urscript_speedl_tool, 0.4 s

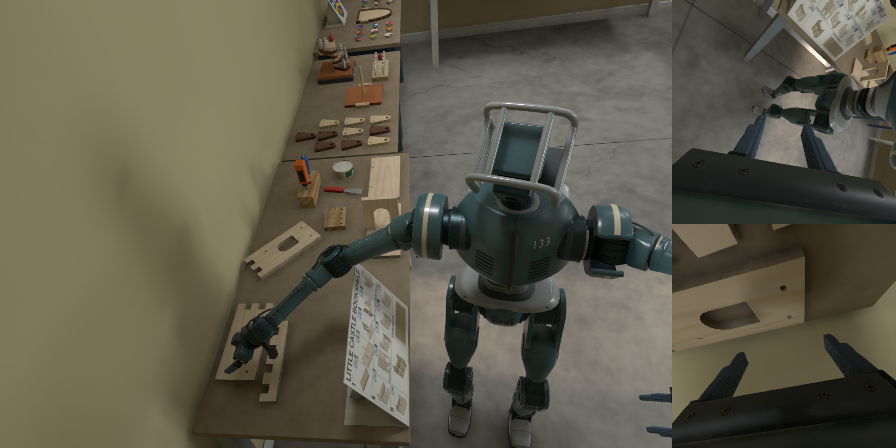R -565 1286 809, -70 71 7, -11 -1 -99, 106. L 475 1037 422, -41 79 46, 3 -50 87, 50. Base. Camera 1386, -12 68 72, 99 17 0

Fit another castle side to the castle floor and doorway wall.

speedl(in_tool([0.010, -0.002, 0.014, 0.00, 0.00, 0.00]), a=5) # right
rq_move(9) # right
speedl(in_tool([0.000, 0.000, 0.000, 0.00, 0.00, 0.00]), a=5) # left
rq_move(139) # left
set_base([0.000, 0.000, 0.000])
